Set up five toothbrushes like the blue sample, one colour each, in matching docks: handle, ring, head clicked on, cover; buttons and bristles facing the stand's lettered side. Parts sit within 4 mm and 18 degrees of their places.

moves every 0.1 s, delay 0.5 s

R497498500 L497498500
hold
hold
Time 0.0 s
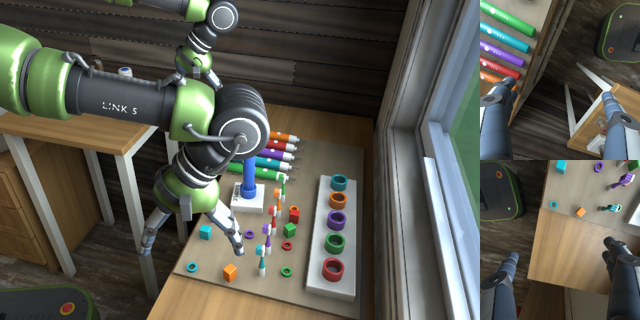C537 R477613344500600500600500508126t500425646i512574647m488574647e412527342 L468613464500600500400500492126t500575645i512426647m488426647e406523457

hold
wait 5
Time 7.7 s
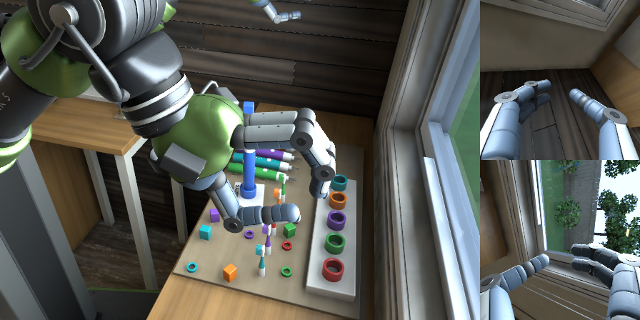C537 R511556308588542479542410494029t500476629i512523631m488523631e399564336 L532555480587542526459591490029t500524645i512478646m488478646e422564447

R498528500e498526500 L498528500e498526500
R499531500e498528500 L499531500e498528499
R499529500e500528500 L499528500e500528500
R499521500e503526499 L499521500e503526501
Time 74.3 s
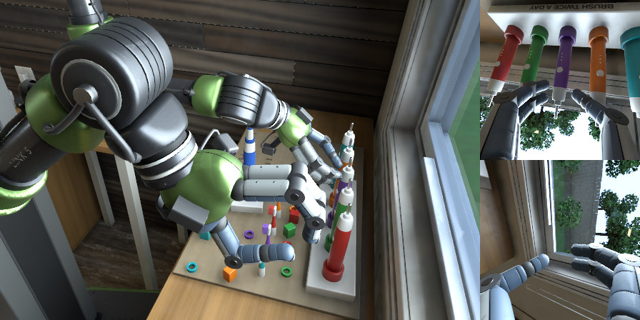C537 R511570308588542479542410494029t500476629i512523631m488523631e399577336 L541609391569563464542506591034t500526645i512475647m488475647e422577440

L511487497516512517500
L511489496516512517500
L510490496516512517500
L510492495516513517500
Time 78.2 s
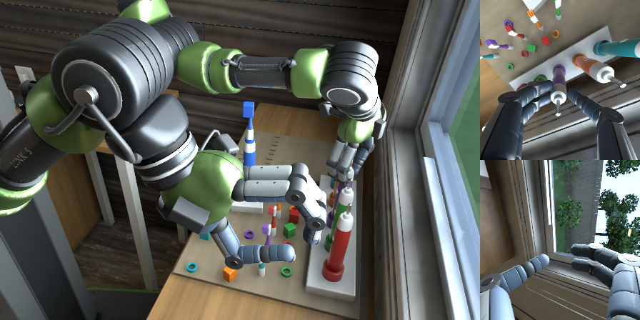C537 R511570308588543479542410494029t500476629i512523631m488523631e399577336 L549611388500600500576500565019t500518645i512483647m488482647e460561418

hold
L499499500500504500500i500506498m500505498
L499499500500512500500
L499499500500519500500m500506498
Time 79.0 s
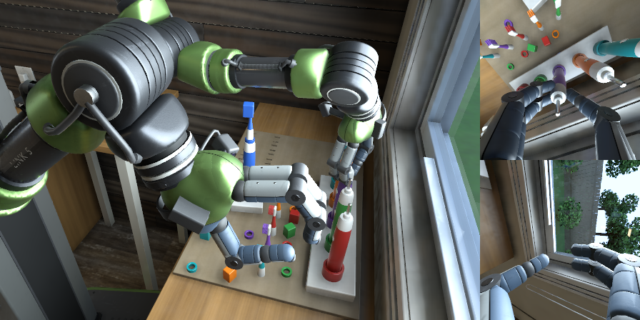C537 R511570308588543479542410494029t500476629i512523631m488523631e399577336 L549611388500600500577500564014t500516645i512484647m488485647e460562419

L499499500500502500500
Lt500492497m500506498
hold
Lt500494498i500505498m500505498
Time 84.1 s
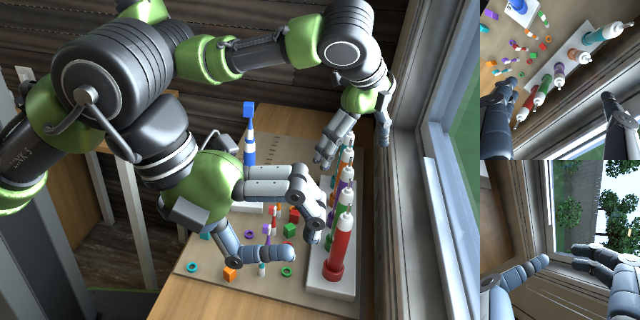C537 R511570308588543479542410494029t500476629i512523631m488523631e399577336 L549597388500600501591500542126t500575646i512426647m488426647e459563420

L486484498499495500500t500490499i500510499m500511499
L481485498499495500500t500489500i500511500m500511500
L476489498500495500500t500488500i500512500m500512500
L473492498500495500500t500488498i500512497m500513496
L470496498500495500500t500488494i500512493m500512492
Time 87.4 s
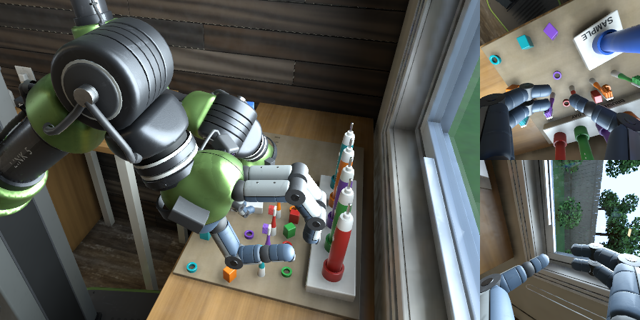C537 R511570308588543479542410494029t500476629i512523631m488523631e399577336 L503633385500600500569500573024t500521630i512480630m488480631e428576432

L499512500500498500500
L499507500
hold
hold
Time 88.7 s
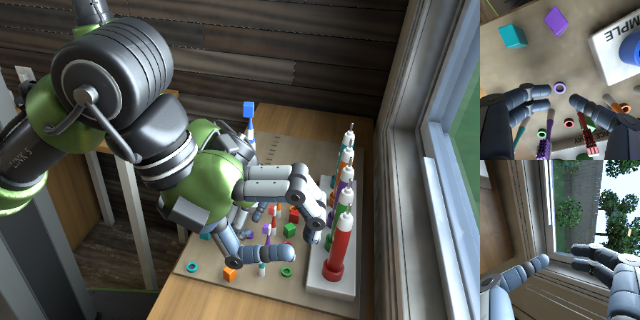C537 R511570308588543479542410494029t500476629i512523631m488523631e399577336 L501647385501600500564500577024t500521630i512480630m488480631e429575430

hold
hold
Lt500495500i500505500m500506499
hold
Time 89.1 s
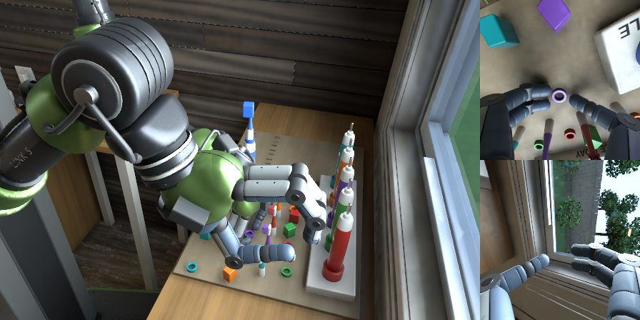C537 R511570308588543479542410494029t500476629i512523631m488523631e399577336 L502652385501600500564500577024t500521629i512480630m488480631e430575429

Li500505500
Lt500495500i500505500m500505500
L498501500t500495500i500505500m500505500
Lt500500501i500505500
Lt500499499i500501499m500500499
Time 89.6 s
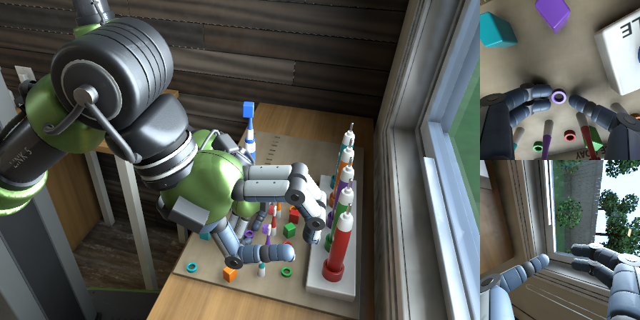C537 R511570308588543479542410494029t500476629i512523631m488523631e399577336 L502653385501600500564499577018t500519629i512483631m488483631e430575429

Lt500496497i500501498m500501498
L498497500
L499487500i500502499m500502499
L500473501500501500500t500497499
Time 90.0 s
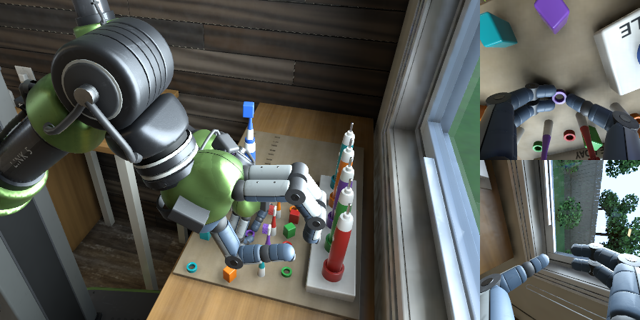C537 R511570308588542479542410494029t500476629i512523631m488523631e399577336 L502652385501600500564499577013t500517630i512487631m488487631e430575429

L501458501500502500500t500499500
L505446500500503500500t500499501i500502499
L512437499500505500500
L521435498500506500500t500498500
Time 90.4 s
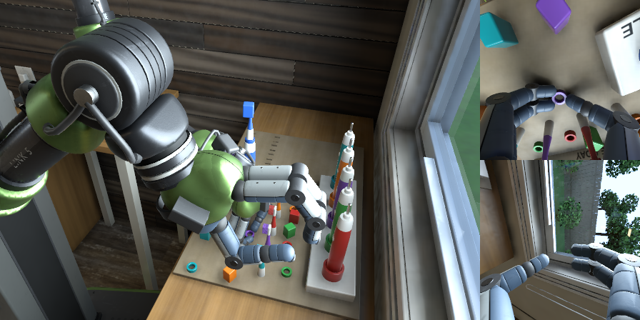C537 R511570308588543479542410494029t500476629i512523631m488523631e399577336 L502651384501600500564500577012t500515628i512486630m488486630e429575430

L529436498500508500500
L537440497500509500500t500497498m500503498
L543444498500510500500
L548448499501510500500i500503499
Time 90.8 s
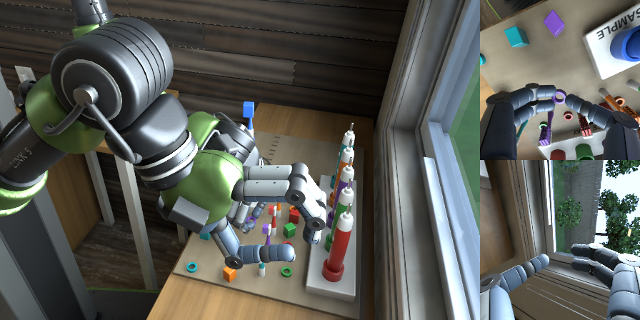C537 R511570308588542479542410494029t500476629i512523631m488523631e399577336 L503637384501600500567500575012t500516629i512487631m488486631e428576431

L552453501501511500500t500498499m500504498
L557458503500513500500
L560464506500515500500
L560473510500517500500
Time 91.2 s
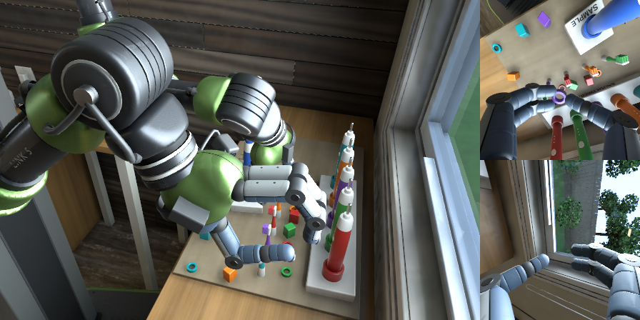C537 R511570308588543479542410494029t500476629i512523631m488523631e399577336 L514617383501600499573500568012t500515629i512487631m488486631e435574427

L554484512500519499500
L542494512500519499500
L527501510500516499500
L513503506500512499500
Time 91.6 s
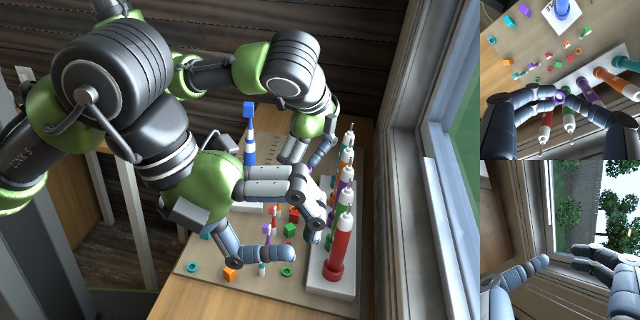C537 R511570308588543479542410494029t500476629i512523631m488523631e399577336 L532603384500600500582500557011t500515629i512487631m488486631e448568421

hold
hold
L499500501
hold
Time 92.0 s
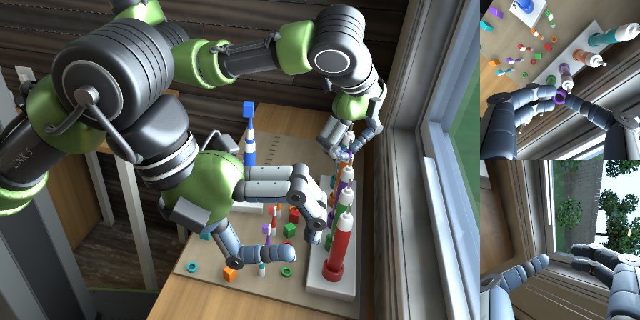C537 R511570308588543479542410494029t500476629i512523631m488523631e399577336 L548599387500600500592500540011t500515629i512487631m488486631e457564421

hold
L499500501499500502500
L499501501498500505500
L499501501498500507500
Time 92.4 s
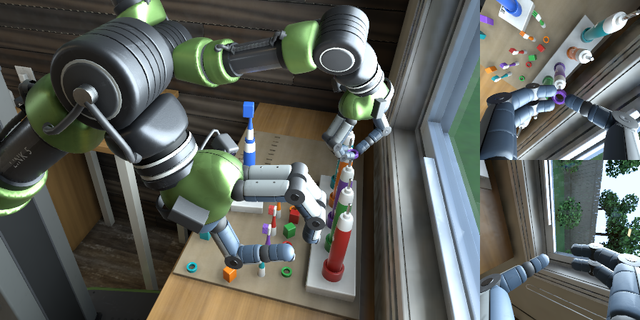C537 R511570308588542479542410494029t500476629i512523631m488523631e399577336 L549600388500600500594500534011t500515629i512487631m488486631e458564421

L499502501498500507500
L499506501
L499510501499500503500
L499513501t500499500i500503498
L499514501
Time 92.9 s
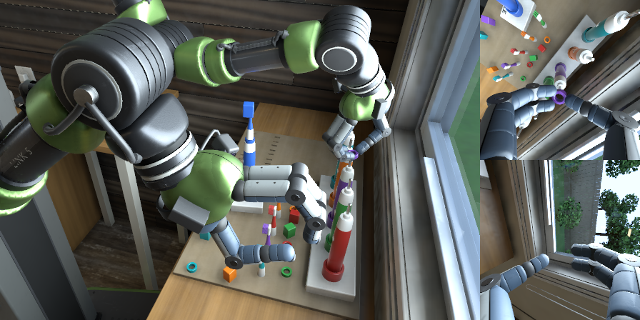C537 R511570308588542479542410494029t500476629i512523631m488523631e399577336 L549601388496600499594504534011t500515629i512487631m488486631e459563421

L499513501
L499511501
L499509501
L499507501
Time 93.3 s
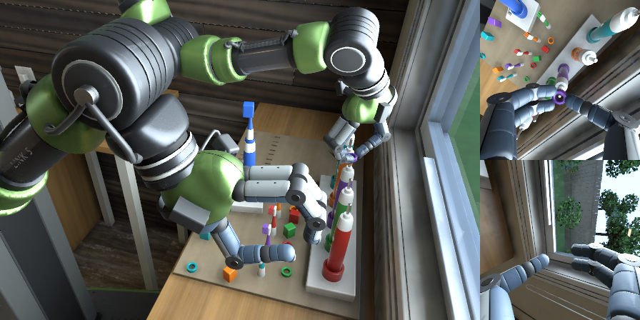C537 R511570308588543479542410494029t500476629i512523631m488523631e399577336 L549604388492600498594509534012t500516629i512487631m488486630e461562421

L499505501
hold
hold
Li500501499m500502499
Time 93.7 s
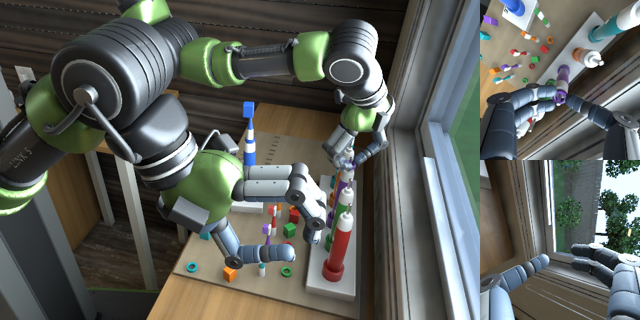C537 R511570308588543479542410494029t500476629i512523631m488523631e399577336 L549607388491600498594509534012t500516629i512487630m488487630e460562421

hold
hold
Lt500499500m500501500
Lt500501500i500501500m500501500
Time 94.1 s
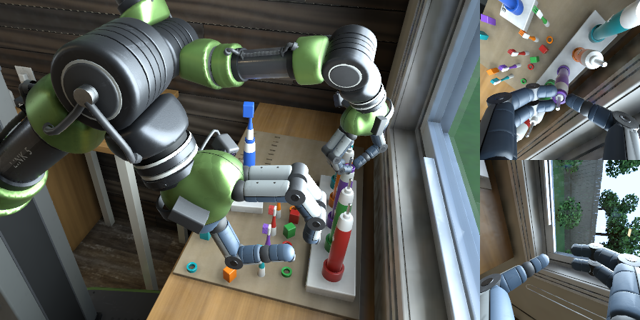C537 R511570308588542479542410494029t500476629i512523631m488523631e399577336 L549609388492600498594509534012t500516629i512487630m488487630e460563422

Lt500502500i500499500m500499500
Lt500503500i500497500m500497500
Lt500504500i500495500m500495500
Lt500508500i500490500m500491500
Li500491500m500492500
Lm500494500
hold
Lm500498500
L499493500
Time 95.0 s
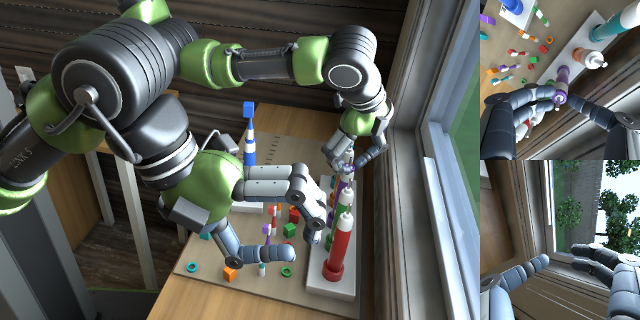C537 R511570308588543479542410494029t500476629i512523631m488523631e399577336 L549609388491600498594509534019t500520630i512484630m488483631e460563422

L499483500
L498473500
L496468500500501499500
L487468497500503499500
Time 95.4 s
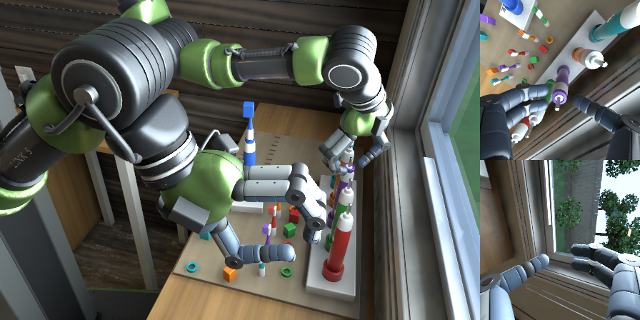C537 R511570308588542479542410494029t500476629i512523631m488523631e399577336 L549609388492600498594509534033t500526630i512476630m488476631e460563422

L475469492500507498500
L460480486500510497500
L448495482500512497500
L442515479501512497500
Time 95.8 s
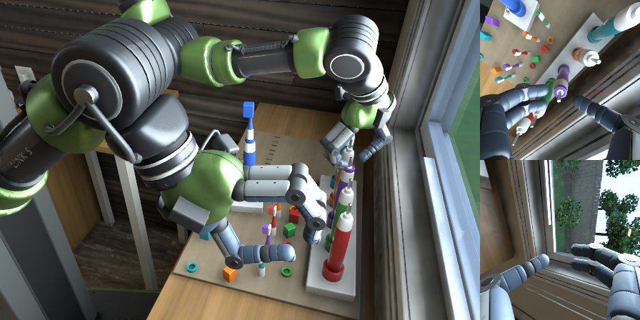C537 R511570308588543479542410494029t500476629i512523631m488523631e399577336 L549602388492600498594509534033t500526630i512476630m488475631e461562421

L443532479501511497500
L448546480500510497500
L454555483500509498500
L461561485500507498500
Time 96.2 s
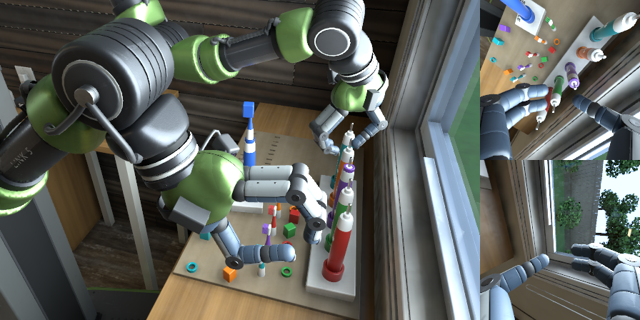C537 R511570308588543479542410494029t500476629i512523631m488523631e399577336 L539595384495600498597505525033t500526630i512476630m488475631e453566422

L466564488500506499500
L474560491500505499500
L481551494
L488537496499502499500
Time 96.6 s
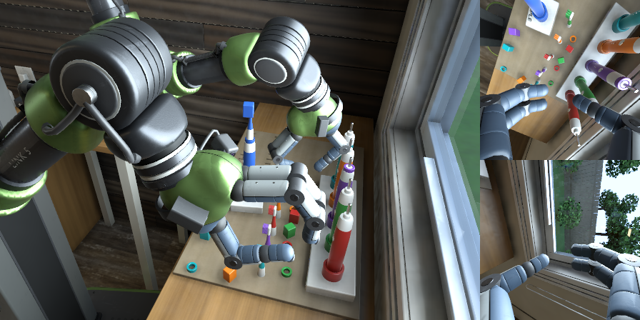C537 R511570308588542479542410494029t500476629i512523631m488523631e399577336 L522608377498600500599502514033t500526630i512476630m488475631e438573426

L494521498499501499500
hold
hold
hold
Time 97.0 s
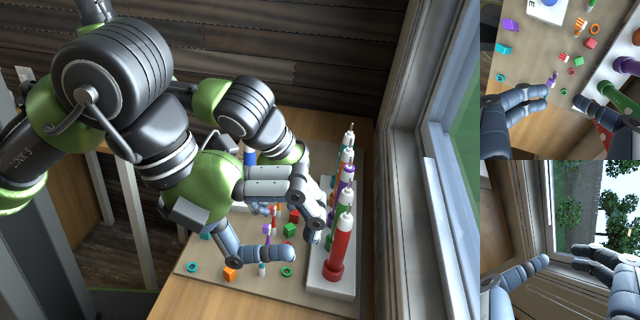C537 R511570308588543479542410494029t500476629i512523631m488523631e399577336 L512627374499600500600501508033t500526630i512476630m488475631e431575430

L499499501
L499500501
L499507501
L499515501501500500500
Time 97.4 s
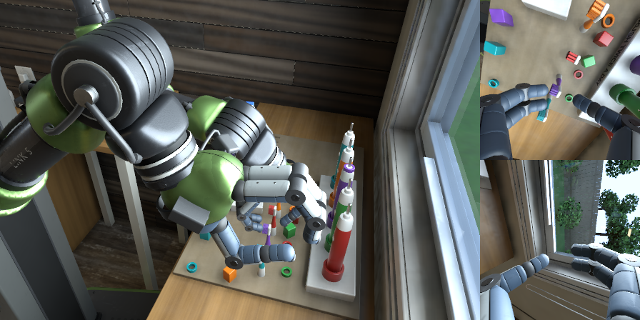C537 R511570308588543479542410494029t500476629i512523631m488523631e399577336 L511633373500600500600500507033t500526630i512476630m488475631e430575430

L499527501
L499535501
L499538501
L499536501
L499528501
L499520500
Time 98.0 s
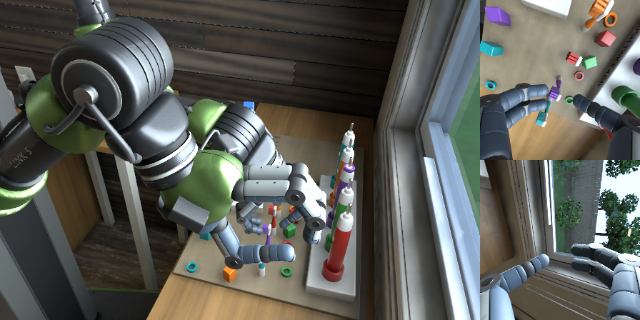C537 R511570308588543479542410494029t500476629i512523631m488523631e399577336 L511637373500600500600500507033t500526630i512476630m488475631e430575430

L499511500
hold
hold
hold
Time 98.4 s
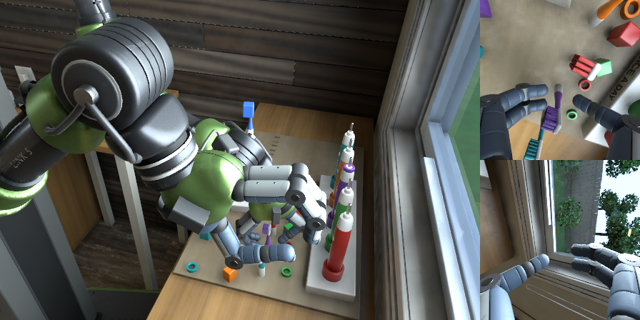C537 R511570308588543479542410494029t500476629i512523631m488523631e399577336 L511649373499600501600500507033t500526630i512476630m488475631e431575429

hold
Lt500495500i500505500m500505500
hold
Lt500495500m500505500
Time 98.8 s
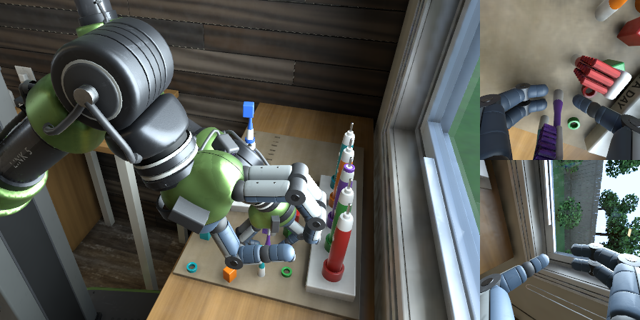C537 R511570308588543479542410494029t500476629i512523631m488523631e399577336 L511651373500600500600500507033t500526630i512476630m488475631e432575428

Lt500495500i500505500m500505500
Lt500495500i500504500m500505500
Lt500495500i500504500m500505500
Lt500495500i500505500m500505500
Lt500495500m500505500
Lt500495500i500504500m500505500
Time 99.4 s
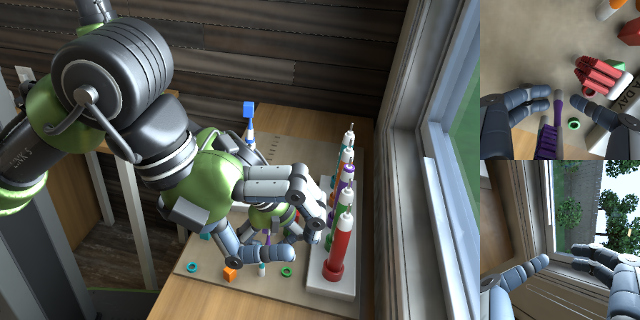C537 R511570308588543479542410494029t500476629i512523631m488523631e399577336 L511651373500600500600500507024t500521629i512481630m488480631e432575428

Lt500495500i500505500m500505500
Lt500495500m500505500
Lt500500499i500505500m500501500
Lt500498498i500501499m500502498
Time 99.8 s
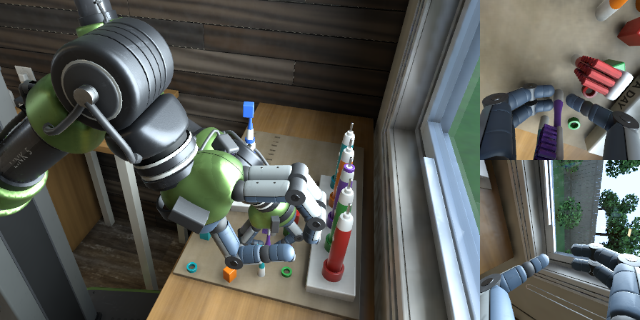C537 R511570308588543479542410494029t500476629i512523631m488523631e399577336 L511651373500600500600500507012t500515629i512486630m488486631e432575428

Lt500494496i500503498m500505497
Lt500490493i500505496m500507495
Lt500492496i500504498m500506497
L500495501i500504498
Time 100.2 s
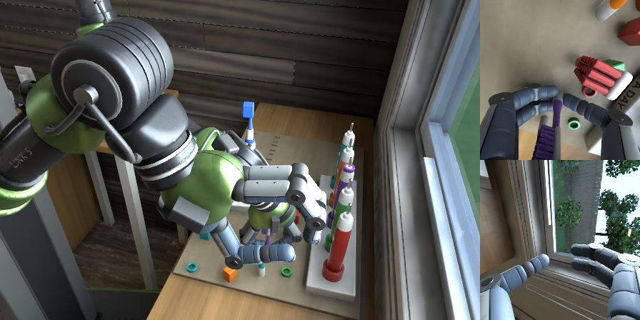C537 R511570308588543479542410494029t500476629i512523631m488523631e399577336 L511651373500600500600500507004t500511630i512490631m488490632e432575428

L499488501t500494497
L500479502m500507496
L501471503t500494496i500505497m500508495
L506463505t500493496i500506497
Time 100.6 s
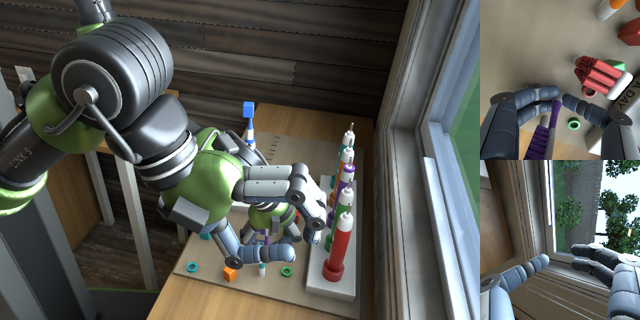C537 R511570308588543479542410494029t500476629i512523631m488523631e399577336 L511651373500600500600500507002t500509628i512491630m488490631e432575428

L510454507500500501500m500509495
L516445510500500502500
L520440512500500503500t500495497i500504498m500508495
L524438514500500503500t500494497
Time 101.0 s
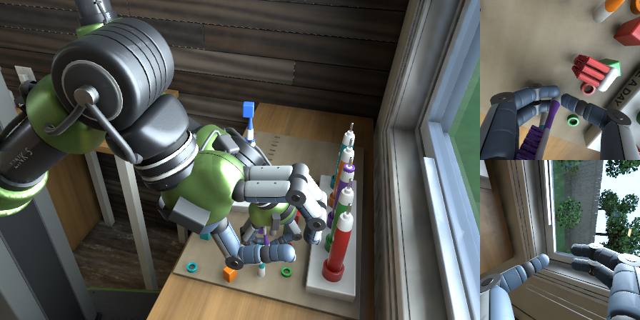C537 R511570308588543479542410494029t500476629i512523631m488523631e399577336 L511648373500600500600500507001t500509628i512491630m488490631e431575429

L527438516500500503500t500495498m500508496
L531440518500500503500
L536443518500500503500
L542449519500499504500
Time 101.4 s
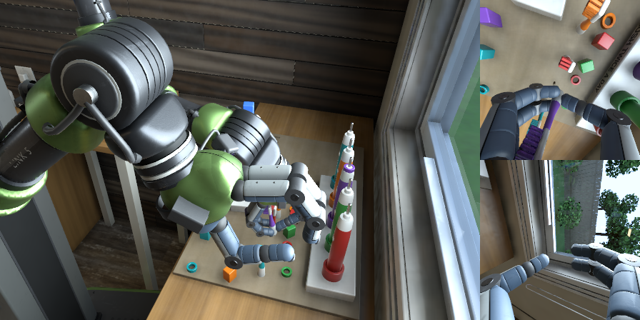C537 R511570308588543479542410494029t500476629i512523631m488523631e399577336 L516631376498600500600502507001t500509628i512492629m488490631e432575430

L548456520500499505500
L551466518499499507500
L551477515499499509500
L542488510499499510500
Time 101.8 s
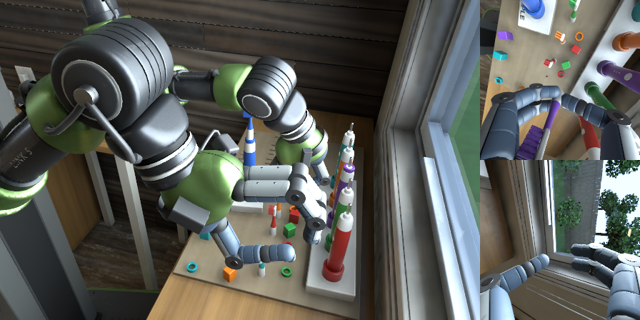C537 R511570308588542479542410494029t500476629i512523631m488523631e399577336 L525611381495600500600505507001t500509629i512491630m488490631e440572427

L529497506500499510500
L515501503499500508500
hold
hold
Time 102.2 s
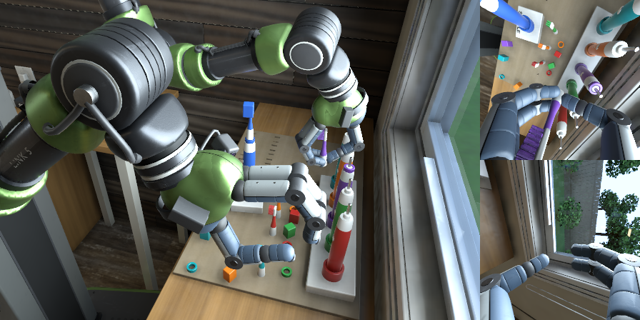C537 R511570308588543479542410494029t500476629i512523631m488523631e399577336 L539600386489599499599511508001t500509629i512491630m488490631e456565423

hold
hold
Lm500508494
L500500500
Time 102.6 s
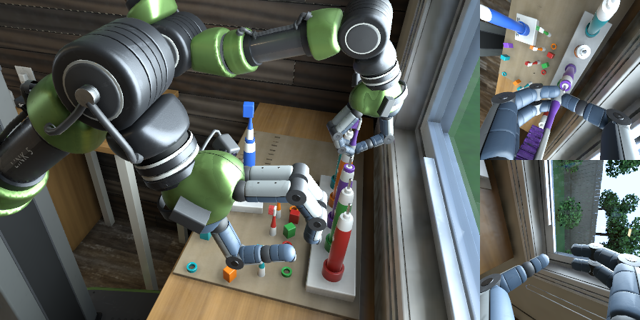C537 R511570308588543479542410494029t500476629i512523631m488523631e399577336 L549599388478598499597522508001t500509629i512491630m488490631e466559421

L500500500499501499500
L500500501497503497500
L499501501495505496500
L499502501495506495500
